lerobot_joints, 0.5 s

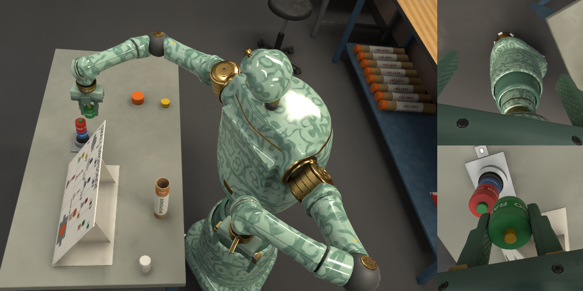R joints 80 72 -74 84 120 -107 -17, 477 -500 189, 0 2 -100, -88 47 1, 39. L joints 137 70 -112 133 -107 113 -135, 344 286 328, 0 0 -100, 36 -93 0, 110. Torso joints 318. Base. Camera 785 649 1409, -42 -50 -76, -85 50 15
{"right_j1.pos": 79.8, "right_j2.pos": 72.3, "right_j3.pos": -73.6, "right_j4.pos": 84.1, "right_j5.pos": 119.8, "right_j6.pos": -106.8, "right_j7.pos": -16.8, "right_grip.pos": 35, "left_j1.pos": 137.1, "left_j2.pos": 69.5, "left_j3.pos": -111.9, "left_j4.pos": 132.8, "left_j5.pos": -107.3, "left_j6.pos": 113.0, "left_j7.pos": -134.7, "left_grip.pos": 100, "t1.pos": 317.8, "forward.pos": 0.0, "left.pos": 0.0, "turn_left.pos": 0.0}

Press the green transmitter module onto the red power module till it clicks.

{"right_j1.pos": 82.0, "right_j2.pos": 64.2, "right_j3.pos": -74.4, "right_j4.pos": 71.7, "right_j5.pos": 117.5, "right_j6.pos": -107.1, "right_j7.pos": -21.1, "right_grip.pos": 0, "left_j1.pos": 137.0, "left_j2.pos": 69.5, "left_j3.pos": -112.0, "left_j4.pos": 132.7, "left_j5.pos": -107.4, "left_j6.pos": 112.9, "left_j7.pos": -134.7, "left_grip.pos": 100, "t1.pos": 318.4, "forward.pos": 0.1, "left.pos": 0.0, "turn_left.pos": 0.0}
